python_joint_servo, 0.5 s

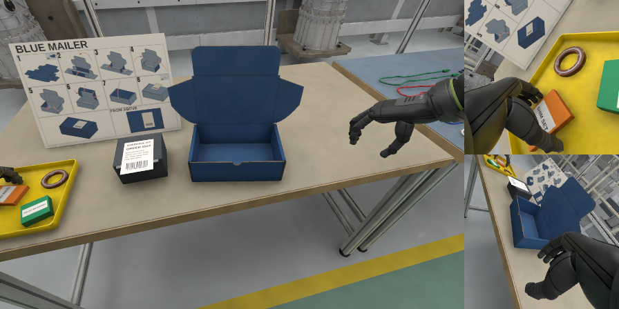R joints 94 80 -75 117 108 -67 -13, 448 -267 187, 4 4 -100, 64 77 5, 43, tips 13 11 104, 18 67 105, 3 67 105, -10 68 102, -23 70 92. L joints 61 95 -76 93 84 -38 1, 452 569 17, 0 12 -99, -100 -1 0, 71, tips 12 3 105, 18 -81 105, 3 -81 105, -11 -82 102, -24 -82 89. Torso joints 601. Base. Head 0 45. Camera 134 1 474, 71 0 -71, 0 -100 0
right.servo_j([1.637, 1.394, -1.317, 2.037, 1.877, -1.163, -0.224])
right.gripper.move(0.043)
right.move_thumb(0.013, 0.011, 0.104)
right.move_index(0.018, 0.067, 0.105)
right.move_middle(0.003, 0.067, 0.105)
right.move_ring(-0.010, 0.068, 0.102)
right.move_little(-0.023, 0.070, 0.092)
left.servo_j([1.065, 1.666, -1.322, 1.626, 1.469, -0.663, 0.014])
left.gripper.move(0.071)
left.move_thumb(0.012, 0.003, 0.105)
left.move_index(0.018, -0.081, 0.105)
left.move_middle(0.003, -0.081, 0.105)
left.move_ring(-0.011, -0.082, 0.102)
left.move_little(-0.024, -0.082, 0.089)
torso.move(0.601)
base.move(0.000, 0.000, 0.000)
head.move(0.002, 0.781)

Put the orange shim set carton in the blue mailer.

right.gripper.move(0.044)
right.move_thumb(0.013, 0.012, 0.104)
right.move_index(0.018, 0.068, 0.105)
left.servo_j([1.065, 1.666, -1.323, 1.626, 1.467, -0.662, 0.015])
left.gripper.move(0.056)
left.move_thumb(0.013, -0.004, 0.105)
left.move_index(0.017, -0.071, 0.105)
left.move_middle(0.003, -0.073, 0.105)
left.move_ring(-0.011, -0.075, 0.102)
left.move_little(-0.023, -0.074, 0.091)
